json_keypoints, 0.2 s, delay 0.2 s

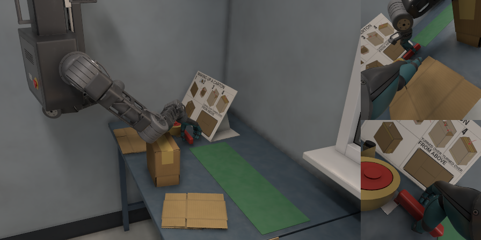R 617 -80 822, 0 0 -100, 100 -2 0, 54, tips 15 13 125, 21 81 125, 4 82 125, -12 82 121. L 367 59 889, -11 5 -99, -88 46 12, 30, tips 55 -104 75, 27 -144 97, 5 -153 101, -17 -142 101. Base. Camera -321 -1403 1652, 50 76 -41, 84 -55 1
{"right": {"points": [616.3, -79.7, 941.9, 579.8, -79.2, 821.8, 653.4, -80.3, 822.0], "thumb": [14.8, 12.6, 124.7], "index": [20.9, 80.6, 125.2], "middle": [4.1, 81.9, 125.5], "ring": [-12.3, 81.5, 121.2]}, "left": {"points": [380.7, 53.0, 1008.5, 345.2, 70.1, 892.4, 389.1, 47.4, 886.3], "thumb": [55.2, -103.6, 74.5], "index": [26.7, -143.7, 96.7], "middle": [4.7, -153.1, 101.5], "ring": [-17.4, -141.9, 101.4]}, "base": [0.0, 0.0, 0.000]}

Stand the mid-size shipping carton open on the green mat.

{"right": {"points": [616.1, -79.0, 985.3, 579.4, -78.5, 865.3, 653.0, -79.6, 865.4], "thumb": [14.9, 11.8, 124.6], "index": [21.0, 81.3, 125.2], "middle": [3.9, 81.7, 125.1], "ring": [-12.3, 81.3, 121.2]}, "left": {"points": [380.7, 53.0, 1008.4, 345.4, 70.1, 892.3, 389.1, 47.5, 886.3], "thumb": [54.8, -103.9, 75.3], "index": [26.7, -143.7, 96.6], "ring": [-18.1, -145.0, 97.3]}, "base": [-0.1, 0.0, 0.000]}
